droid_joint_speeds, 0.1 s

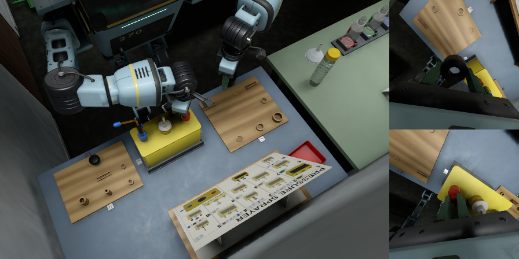R joints 134 15 -102 96 106 -81 34, 470 -17 245, -2 1 -100, 70 -72 -2, 15. L joints 147 38 -106 109 112 -85 107, 460 159 312, 0 -1 -100, 64 -77 0, 57. Torso joints 396. Base. Camera 895 -215 1141, -35 20 -92, 49 87 0

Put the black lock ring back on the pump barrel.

[-0.07, -0.01, -0.04, -0.01, -0.07, 0.05, 0.00, 0.93, -0.01, -0.01, 0.00, -0.03, 0.00, 0.00, -0.02, 0.57, -0.001, 0.000, 0.000, 0.00]
